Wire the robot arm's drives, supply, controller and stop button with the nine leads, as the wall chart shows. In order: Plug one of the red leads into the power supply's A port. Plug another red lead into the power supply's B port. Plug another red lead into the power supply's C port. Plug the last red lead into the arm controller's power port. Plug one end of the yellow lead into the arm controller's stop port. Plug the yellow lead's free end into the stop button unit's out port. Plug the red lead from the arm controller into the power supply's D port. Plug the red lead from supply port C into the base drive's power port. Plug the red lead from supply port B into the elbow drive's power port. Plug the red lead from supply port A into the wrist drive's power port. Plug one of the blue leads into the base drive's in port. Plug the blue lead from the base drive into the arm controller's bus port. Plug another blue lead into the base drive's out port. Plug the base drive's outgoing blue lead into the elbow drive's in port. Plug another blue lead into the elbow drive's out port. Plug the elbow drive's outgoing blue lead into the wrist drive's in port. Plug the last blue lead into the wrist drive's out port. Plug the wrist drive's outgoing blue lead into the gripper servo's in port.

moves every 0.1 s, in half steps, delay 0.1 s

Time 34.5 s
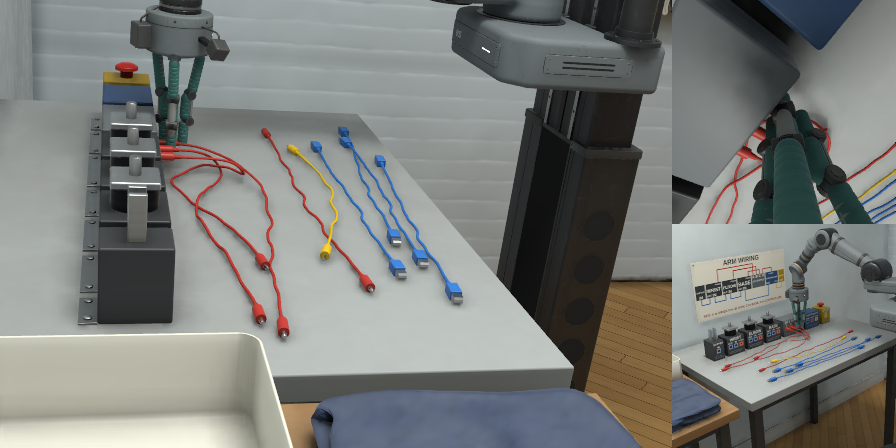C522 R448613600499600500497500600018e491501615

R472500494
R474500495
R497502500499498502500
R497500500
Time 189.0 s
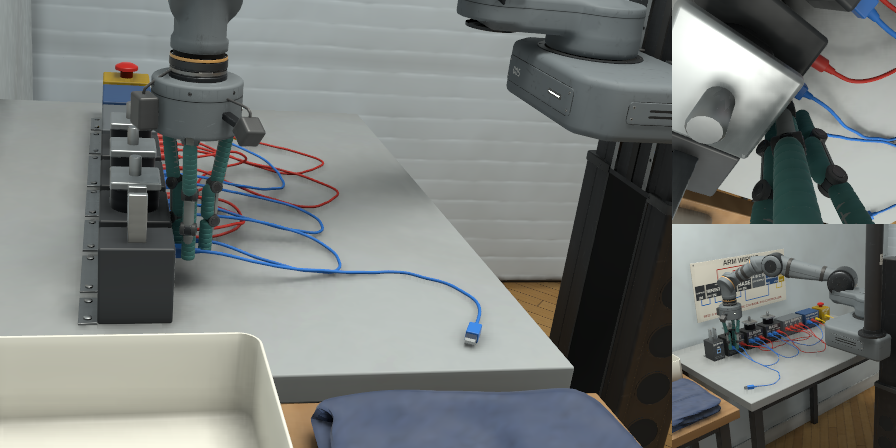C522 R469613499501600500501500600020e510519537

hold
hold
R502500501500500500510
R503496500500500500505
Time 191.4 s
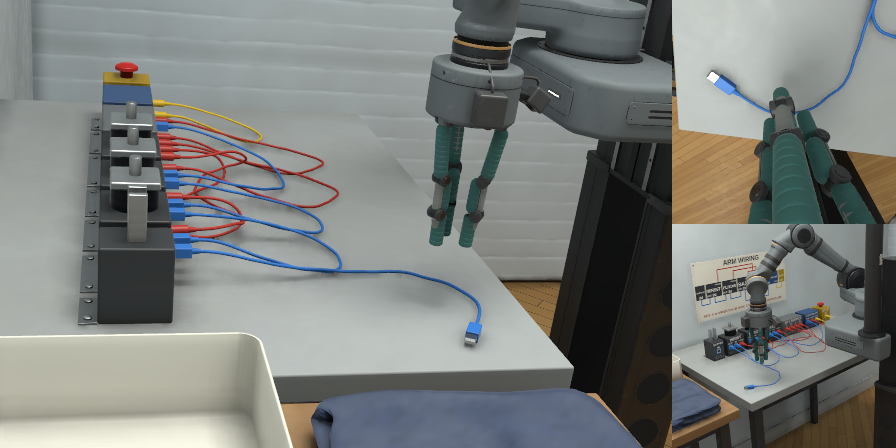C522 R545602500499600500407499537025e552488543

hold
hold
B500501500
B500510500
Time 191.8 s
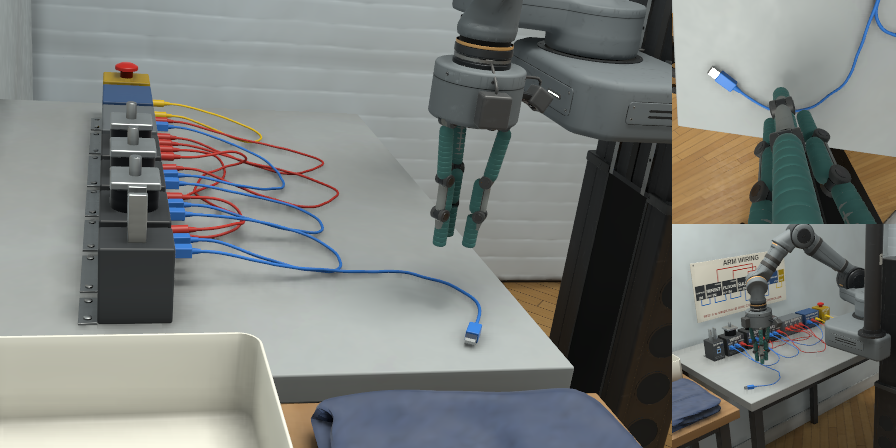C522 R545602500500600500407500536025e553488543

B500525500
B500538500
B500541500
B500533500
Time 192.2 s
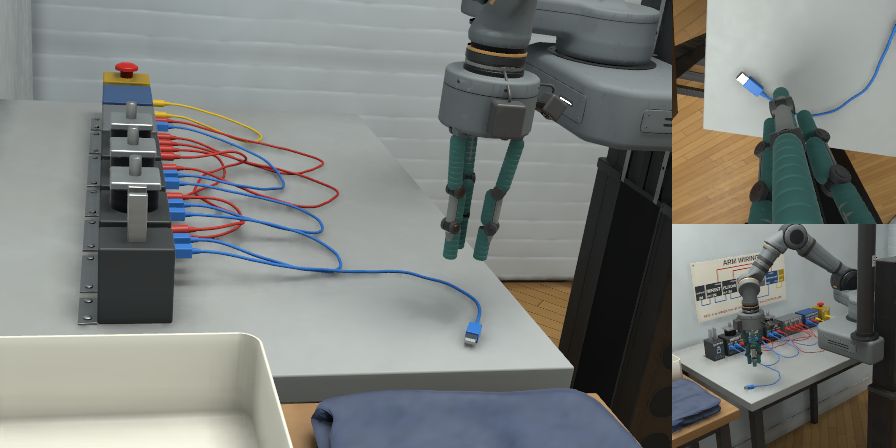C522 R547602491500600499407500536025e555488534

B500517500
hold
R498498506498500499500
hold
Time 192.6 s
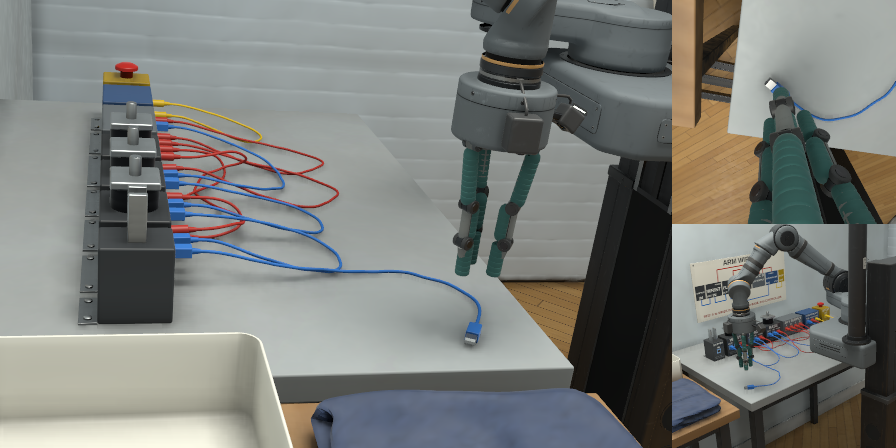C522 R549602482500600500407500536025e557488524

hold
hold
hold
hold
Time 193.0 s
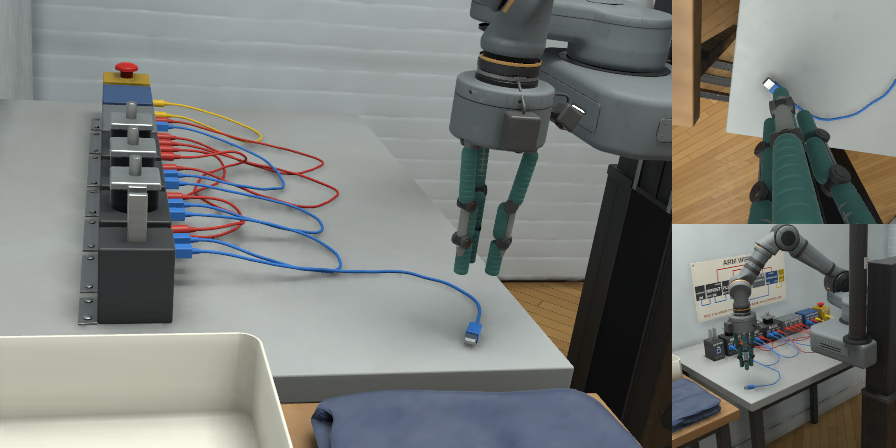C522 R549602482500600500407500536025e556488525

hold
R505520506500502500507
R512542514500504500500
R515556517500506500500
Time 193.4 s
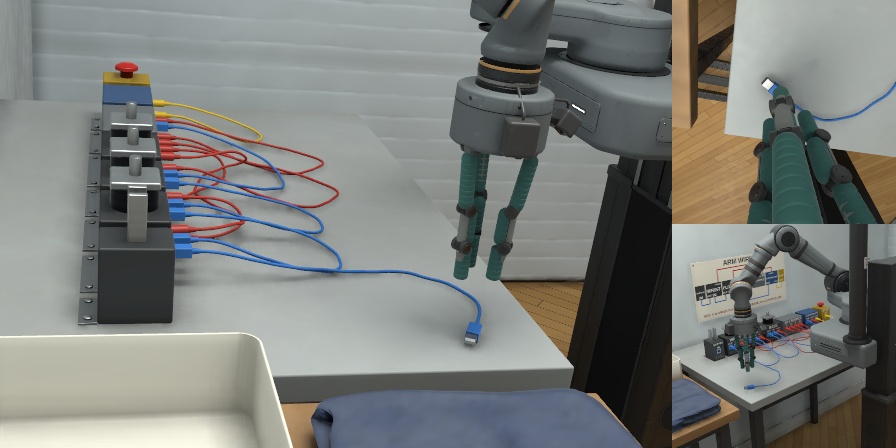C522 R550605483500600500407500537030e557489525

R513562515500506500500
R508558509
R502548504
R502534501
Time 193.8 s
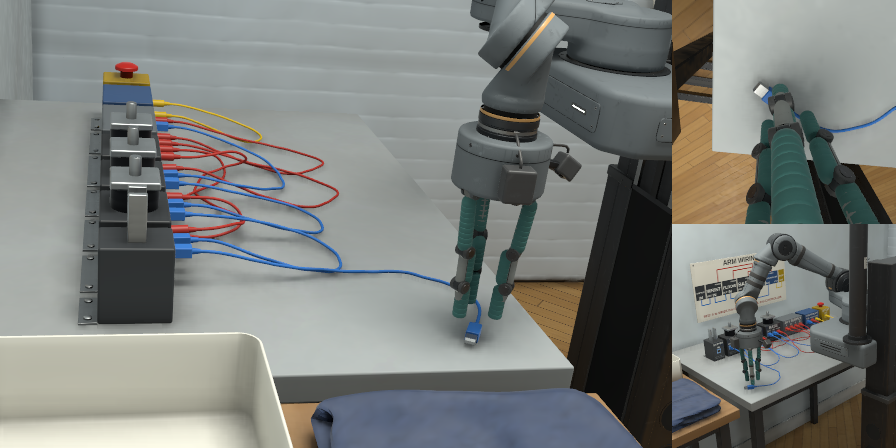C522 R552618486500600501408500540032e557495521

R502526501
R501514498
R501506498
hold
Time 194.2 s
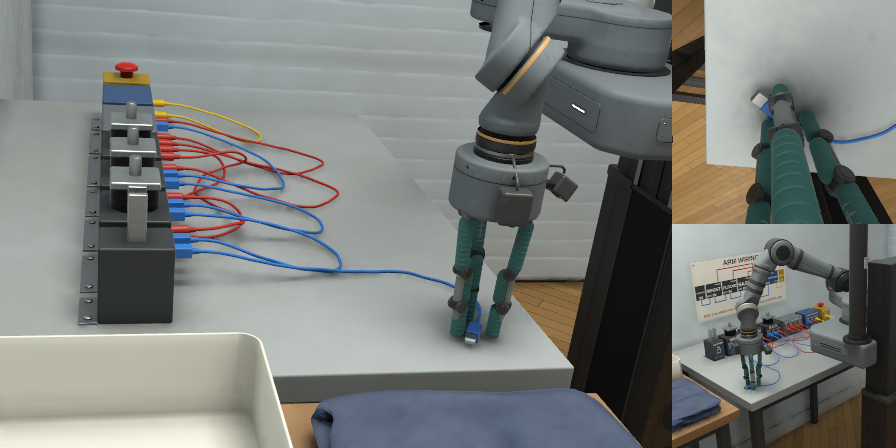C522 R552622486500600500408500540032e557500519

R500500500
hold
hold
R500500500500500500483
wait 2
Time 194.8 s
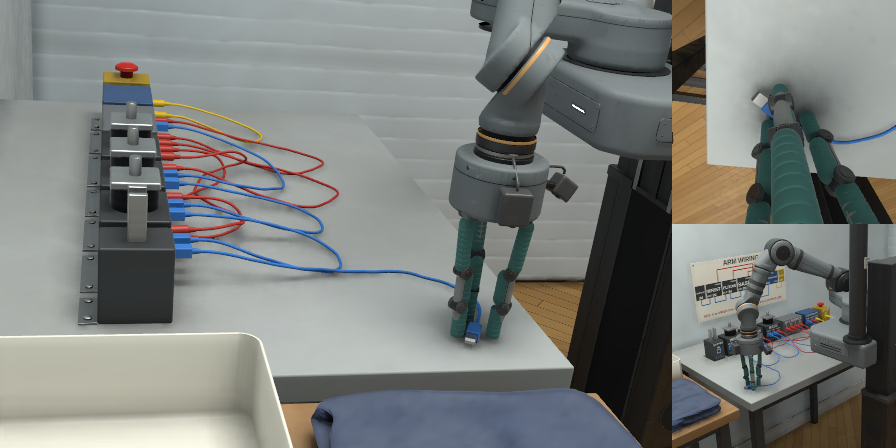C522 R552623486500600500408500540031e557500519

hold
R500500503
hold
R500498500
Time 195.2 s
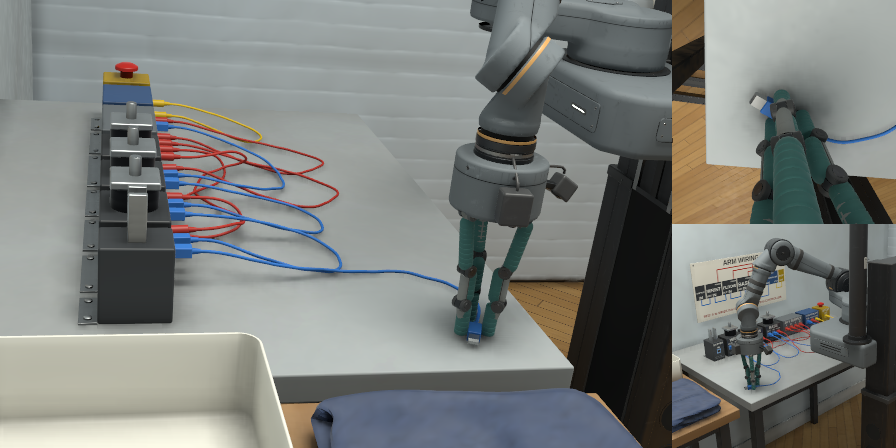C522 R552623486500600500408500540020e557500519

hold
hold
hold
R497482500500502500500
R494462501500504500500
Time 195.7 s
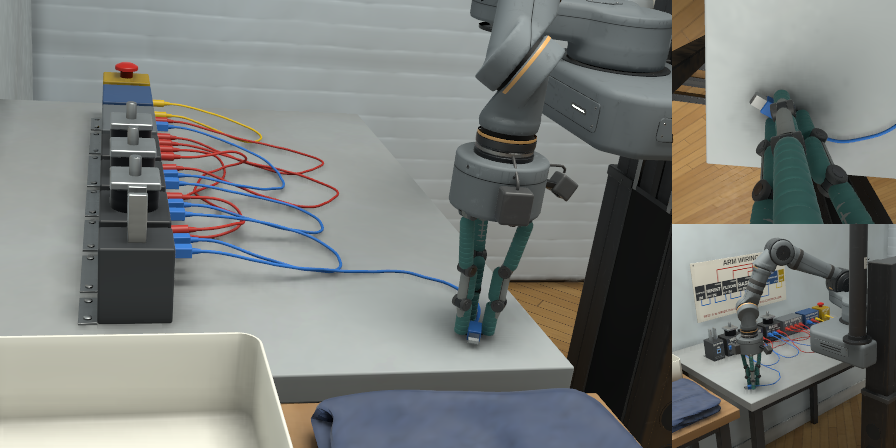C522 R552622486500600500408500540020e557499519

R486450502500514500500
R472444501500524500500
R449440501501534498500
R424442500503542500500
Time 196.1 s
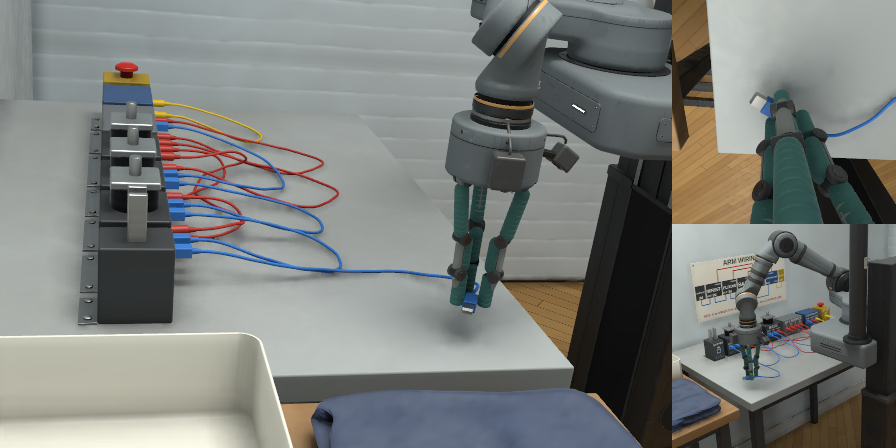C522 R549612486500600499413500549020e556492524

R402462500502546501500
R387482498500548500500
R379496502500548500500
R380500501500548503500
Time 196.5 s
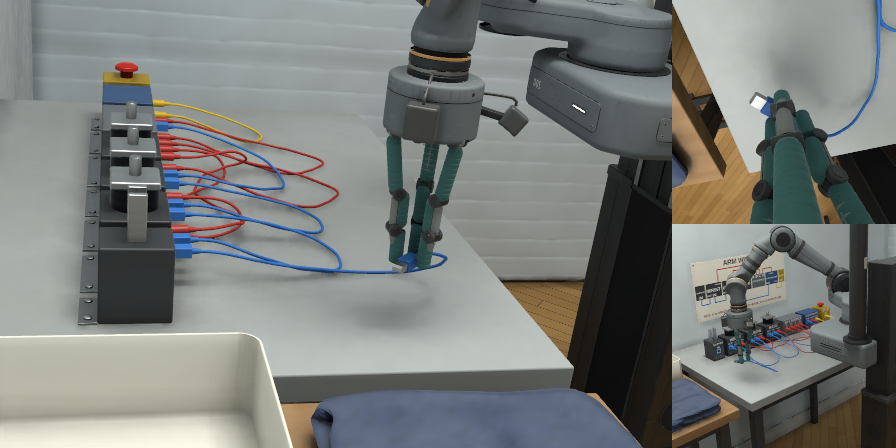C522 R529603486501600500435501576020e545490527

R379500500500548503500
R382500499500548503500e438542498
R383506500500548503500e441542497
R390510501498544503500e442542493
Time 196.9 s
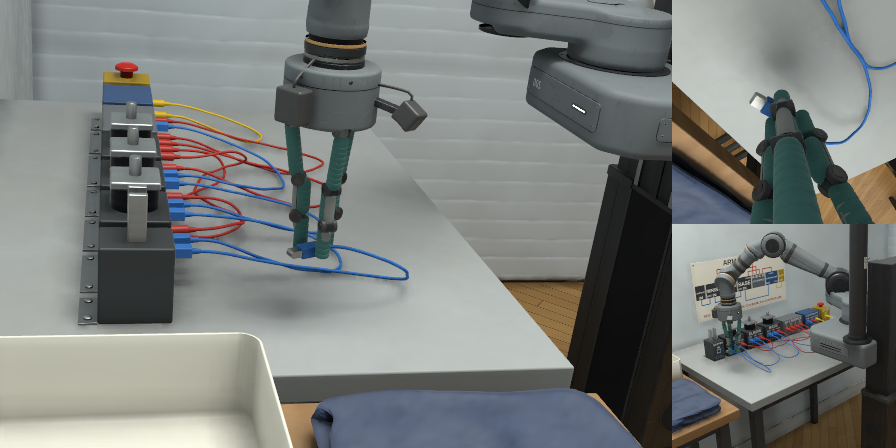C522 R502603486501600501467500594020e530498527

R413524498498538503500e452546490
R437538497500530503500
R461542495500520503500
R479540494499510504500
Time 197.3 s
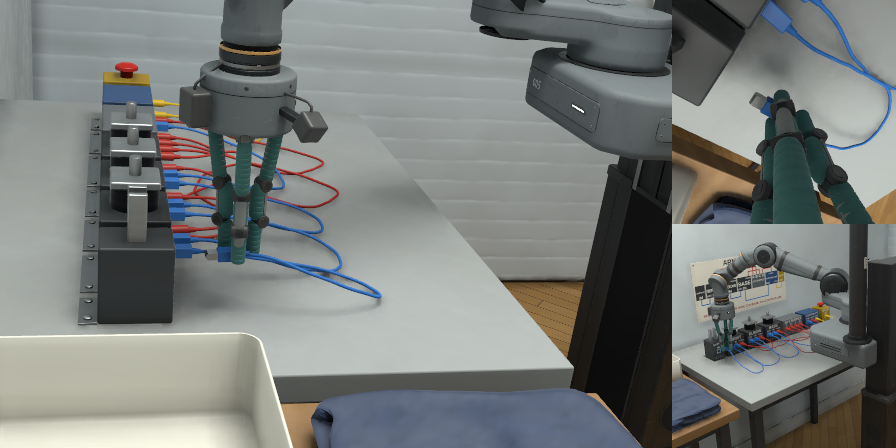C522 R483608486501600501496500600020e519508524

R492524497498504503500
hold
R500500500500500500500
hold
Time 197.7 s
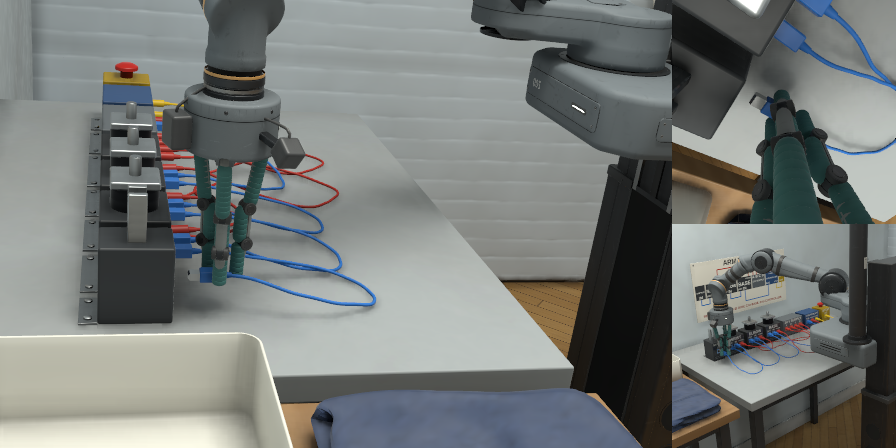C522 R480613485500600500502500600020e517512523

hold
hold
hold
R497500500
R494500498
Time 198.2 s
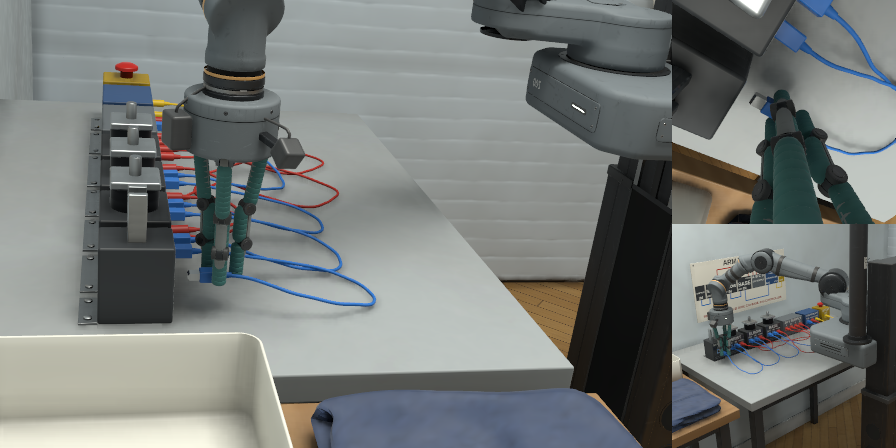C522 R480613485500600500501500600020e517513523

R490500497
R490500497
R490500497
R490500497
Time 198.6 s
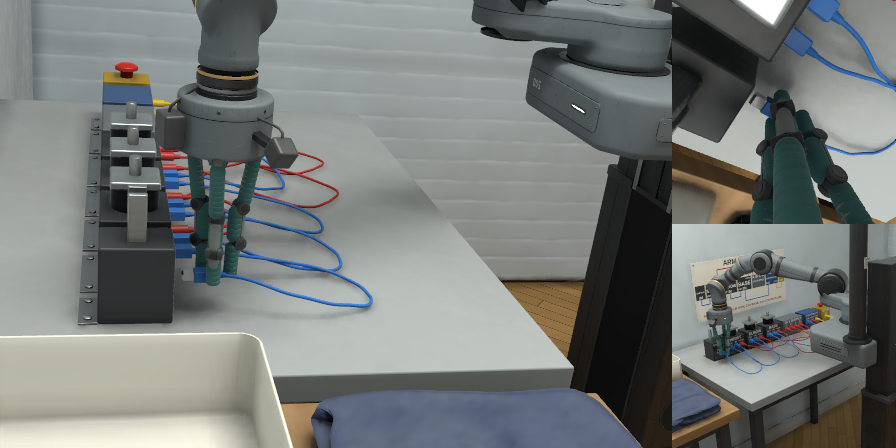C522 R478613485500600500501500600020e516514522

R490500497
R488500499
R488500499
R488500499
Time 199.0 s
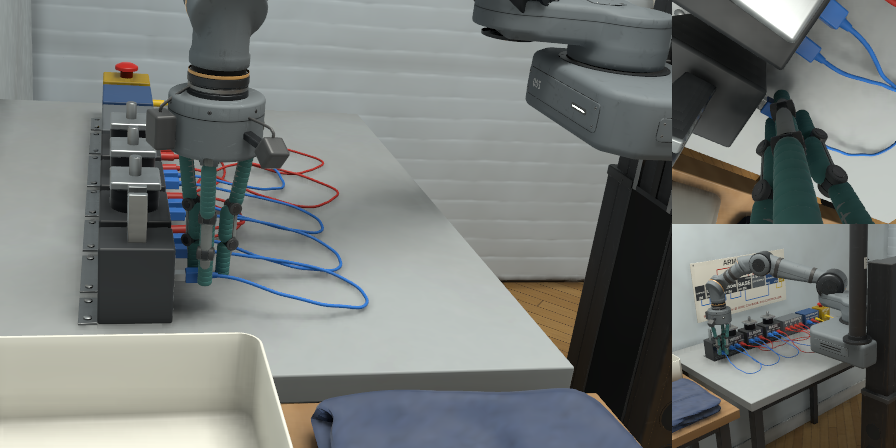C522 R476613484500600500501500600020e515515522

R488500496
R485500496
R482500497
R482500497
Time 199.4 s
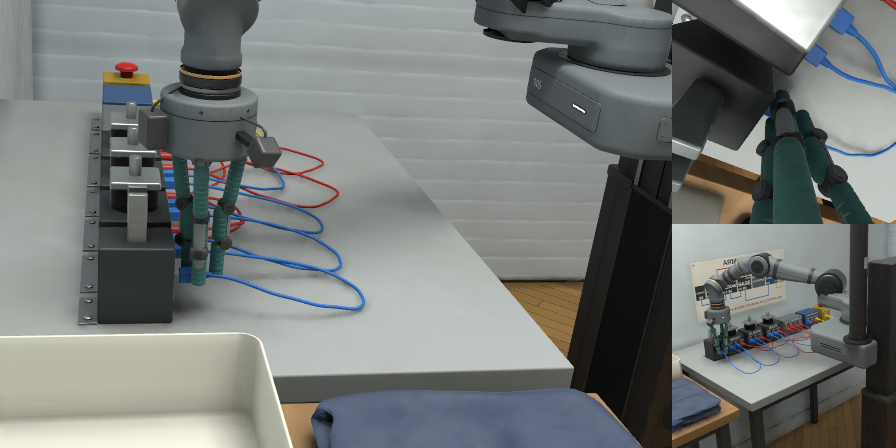C522 R475613484501600500502500600020e514517521

R478500496499500504500
R475500496
R472500494
R474500495
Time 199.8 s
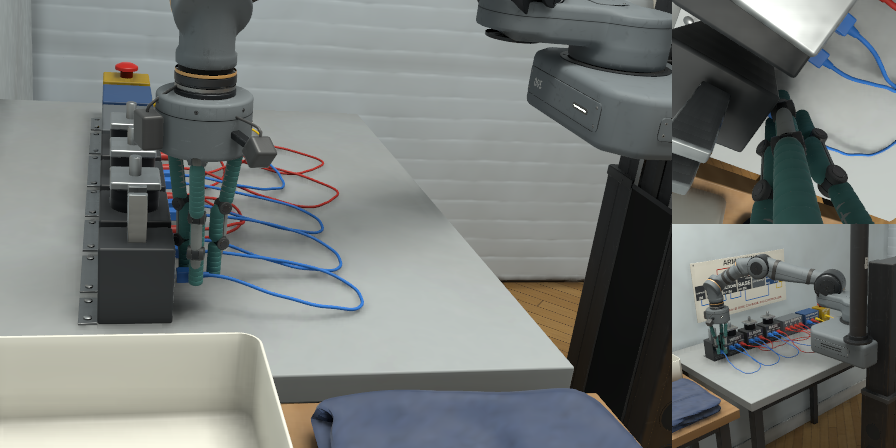C522 R473613484501600501502499600020e513519520

R497502500500498500500
R497502500499498502500
hold
hold
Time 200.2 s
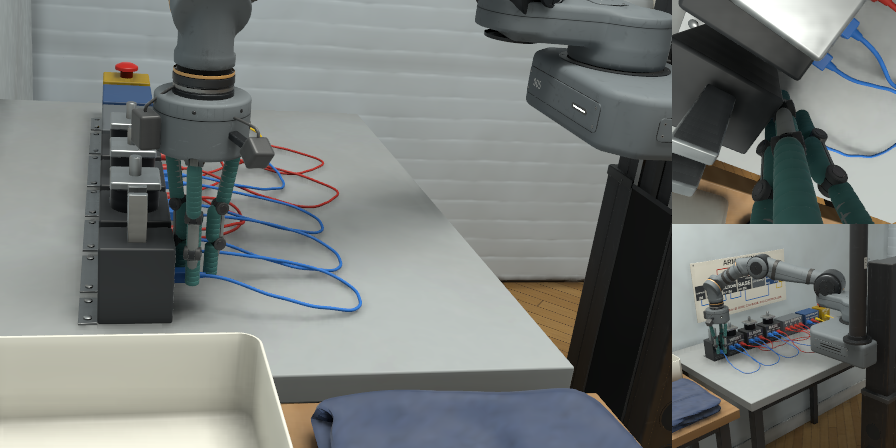C522 R473613483501600501502499600020e513518520

hold
hold
R499500502499500502500
R502500501
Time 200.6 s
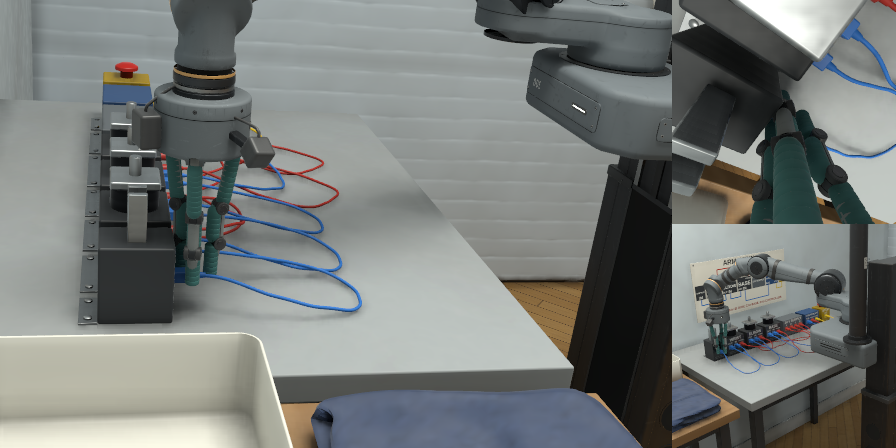C522 R473613484501600500502500600020e513518520

hold
hold
R502500501502500501510
R503496502502500501505
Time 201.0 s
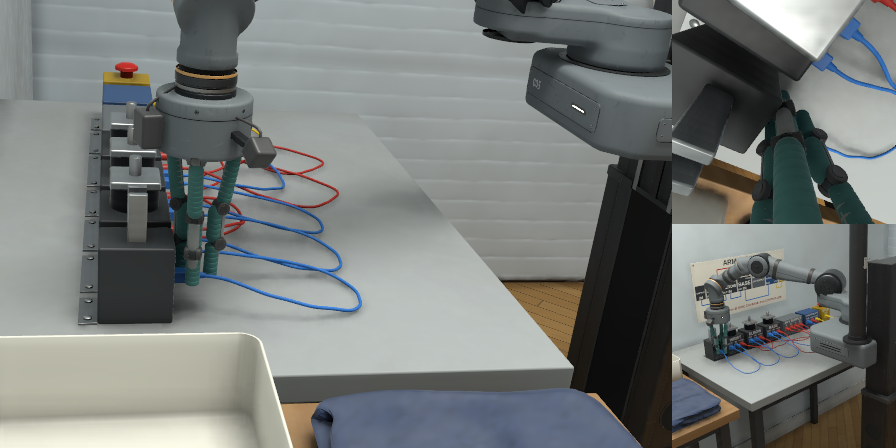C522 R473613484500600500502500600020e514517521

R506480502
R513462503
R534450506
R548448510
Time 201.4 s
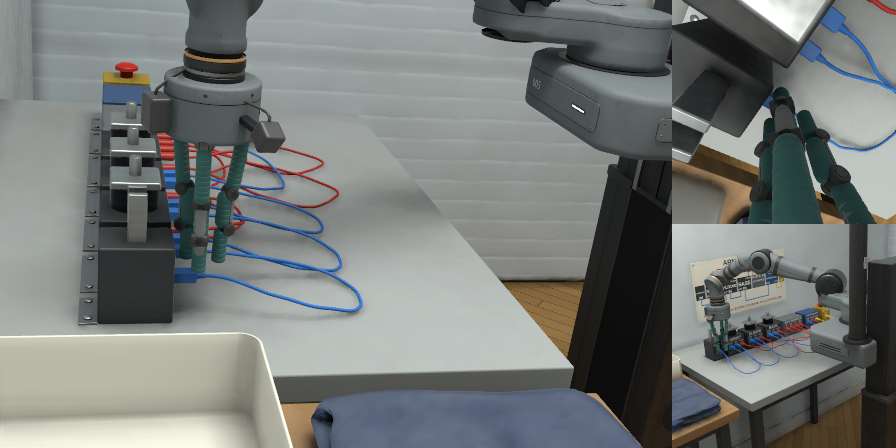C522 R475607484499600500502500600025e515513522

R550452511
R543462510
R524480506
R507494501
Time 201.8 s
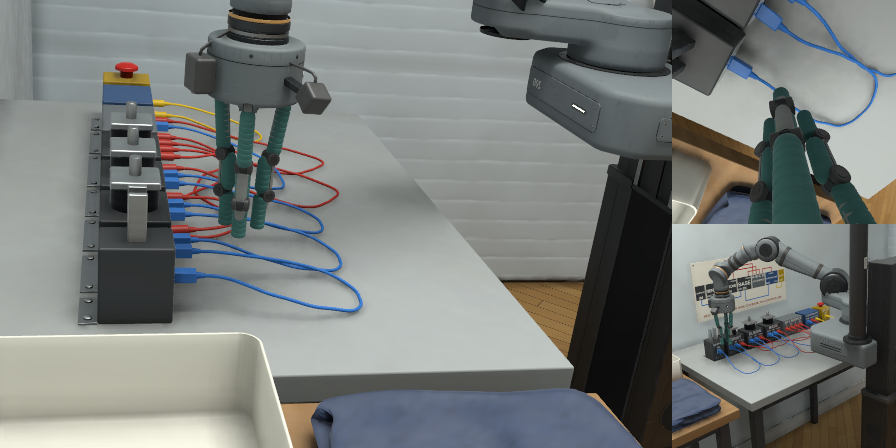C522 R485598486499600500502500600025e522501526

hold
hold
R522486504500500500540
R545470510500500500540
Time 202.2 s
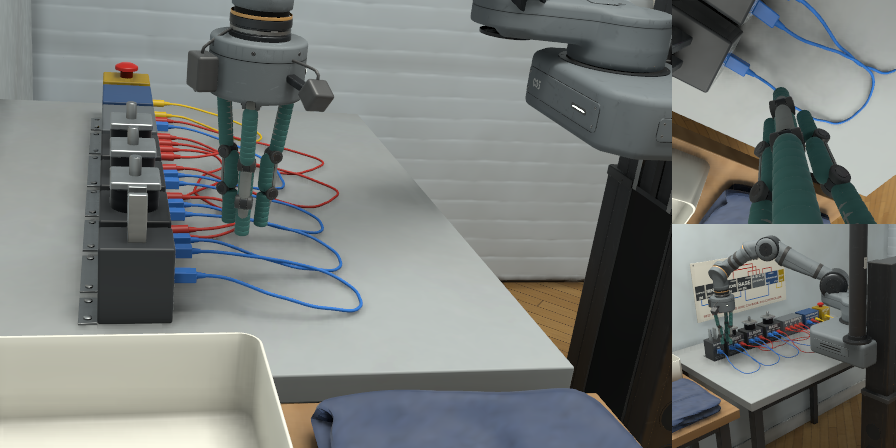C522 R485598486499600500502500600025e522500526

R565456515500500500540
R578448517501500498540
R585442518501500498540
R584442519500500497540
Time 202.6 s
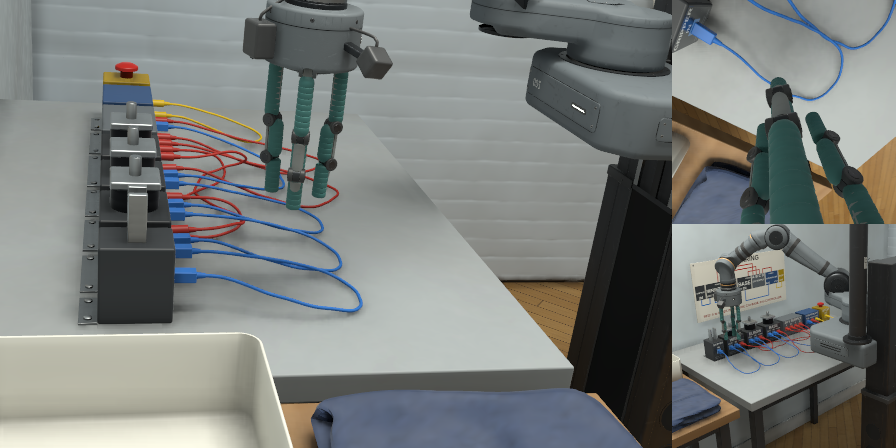C522 R501587490499600500502500600049e532489532

R571452517500500497540
R554466512502500497540
R529484505502500497540
R509496502502500497540
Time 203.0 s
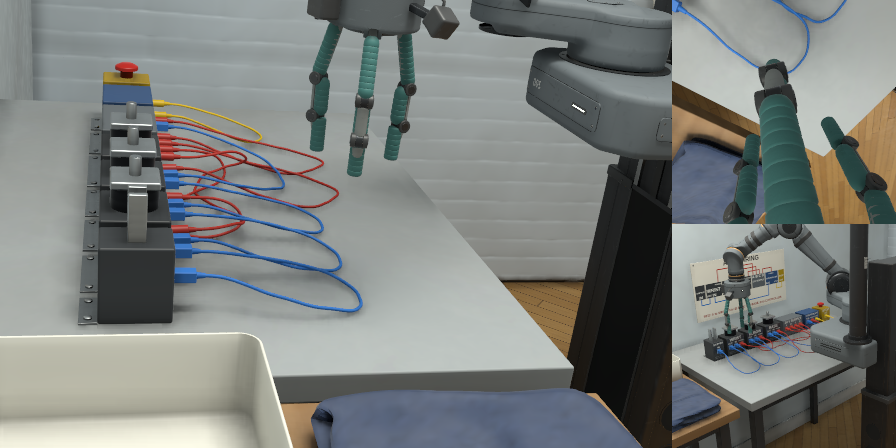C522 R514578493499600500501500600085e542479539

R499500502501500498538
hold
hold
hold
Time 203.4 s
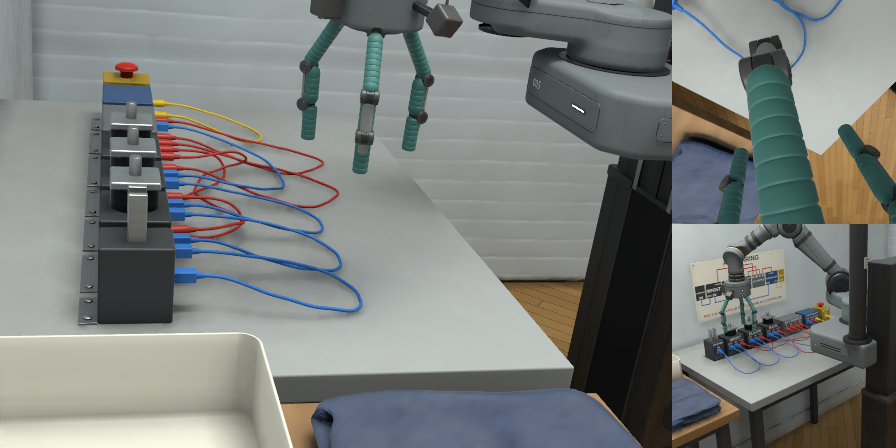C522 R515578493500600500501500600121e542479539

hold
hold
hold
hold
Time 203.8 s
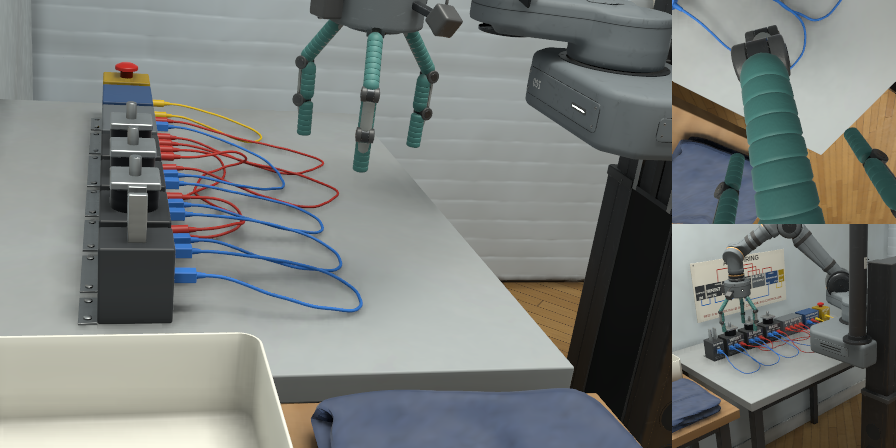C522 R515578493500600500501500600128e542479539

hold
hold
hold
hold
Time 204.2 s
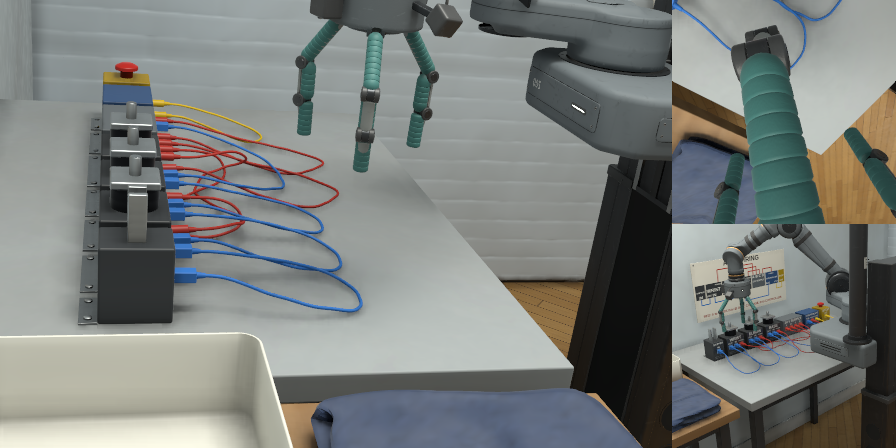C522 R515578493500600500501500600128e542479539

done
